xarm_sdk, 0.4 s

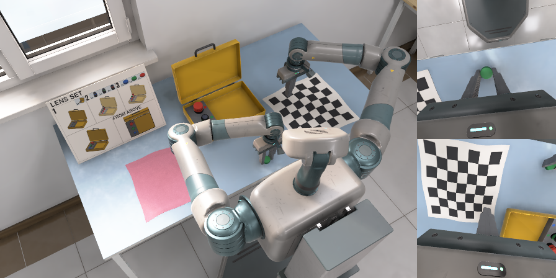R 556 -359 128, 0 0 -100, 0 100 0, 0. L 375 -139 13, 0 0 -100, 1 100 0, 35. Base. Camera -233 425 1432, 49 -24 -84, -48 -88 -3
right.set_servo_cartesian([555.6, -358.8, 128.1, -180.0, -0.1, 179.9])
right.set_gripper_position(0)
left.set_servo_cartesian([375.1, -139.4, 13.4, 179.8, 0.1, 179.5])
left.set_gripper_position(232)
base.move(0.0, 0.0, 0.0)

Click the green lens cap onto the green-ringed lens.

right.set_servo_cartesian([555.8, -358.7, 128.0, -180.0, -0.1, 179.9])
right.set_gripper_position(2)
left.set_servo_cartesian([380.2, -137.2, 40.7, 179.8, 0.1, 179.5])
left.set_gripper_position(146)
